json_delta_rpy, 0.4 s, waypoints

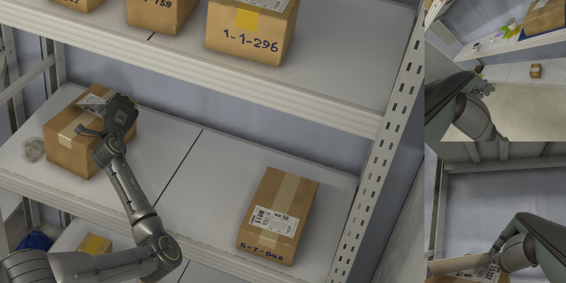R 769 -633 1126, 85 -2 -52, 37 -67 64, 0, tips 15 51 147, 20 61 149, 7 54 74, -12 51 66, -26 50 60. L 687 494 1184, 0 0 -100, -100 0 0, 114, tips 18 13 147, 25 -124 148, 5 -124 149, -15 -125 145, -33 -123 122. Camera -718 -222 2394, 66 -34 -67, -39 -92 8

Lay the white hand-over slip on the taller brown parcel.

{"right": {"position": {"x": -9.1, "y": 2.8, "z": -18.4}, "rotation": {"roll": -0.6, "pitch": -3.0, "yaw": 0.0}, "thumb": {"thumb_x": 19.4, "thumb_y": 36.0, "thumb_z": -19.5}, "index": {"index_x": 7.0, "index_y": -33.1, "index_z": -18.0}, "middle": {"middle_x": 0.0, "middle_y": 0.0, "middle_z": -0.1}, "ring": {"ring_x": -0.3, "ring_y": 0.3, "ring_z": -0.1}, "little": {"little_x": 0.5, "little_y": 0.0, "little_z": -0.1}}, "left": {"position": {"x": -0.1, "y": 0.3, "z": -0.1}, "rotation": {"roll": 0.0, "pitch": -0.1, "yaw": 0.0}}}
